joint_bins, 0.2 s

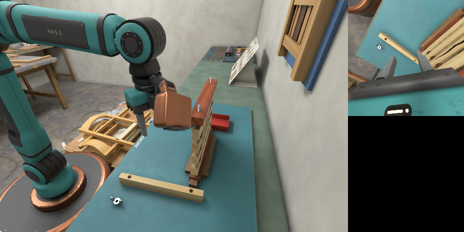R joints -3 3 94 0 83 36, 685 33 989, 0 0 -100, 54 84 0, 54. Camera 889 -302 1270, -33 78 -54, 93 36 -4

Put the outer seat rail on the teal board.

119 136 107 128 141 181 124
